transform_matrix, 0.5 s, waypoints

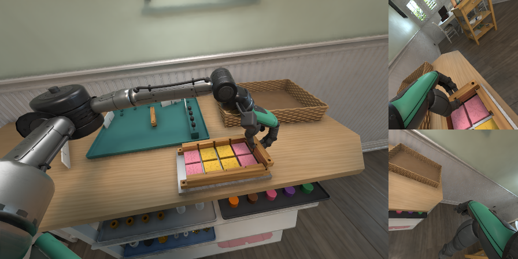R 444 -358 293, 0 0 -100, 100 0 0, 96, tips 15 -12 123, 21 106 124, 4 106 125, -13 107 122, -28 104 102. L 512 2 73, 4 -3 -100, -49 87 -5, 13, tips 15 -32 124, 24 -60 125, 6 -59 125, -10 -42 56, -22 -41 51. Base. Head 23 29. Camera 168 36 387, 70 35 -63, 39 -92 -8
right matrix: -0.001 1.000 0.000 0.444 1.000 0.001 0.004 -0.358 0.004 0.000 -1.000 0.293; gripper: 0.096; thumb: 0.015 -0.012 0.123; index: 0.021 0.106 0.124; middle: 0.004 0.106 0.125; ring: -0.013 0.107 0.122; little: -0.028 0.104 0.102
left matrix: -0.868 -0.495 0.043 0.512 -0.496 0.868 -0.028 0.002 -0.023 -0.046 -0.999 0.073; gripper: 0.013; thumb: 0.015 -0.032 0.124; index: 0.024 -0.060 0.125; middle: 0.006 -0.059 0.125; ring: -0.010 -0.042 0.056; little: -0.022 -0.041 0.051
base: 0.000 0.000 0.000
head: 0.408 0.503

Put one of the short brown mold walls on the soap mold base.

left matrix: -0.868 -0.494 0.043 0.511 -0.496 0.868 -0.029 0.003 -0.023 -0.046 -0.999 0.055; gripper: 0.000; thumb: 0.017 -0.048 0.118; index: 0.023 -0.053 0.122; middle: 0.006 -0.051 0.122; ring: -0.011 -0.042 0.056; little: -0.021 -0.041 0.052
head: 0.411 0.503
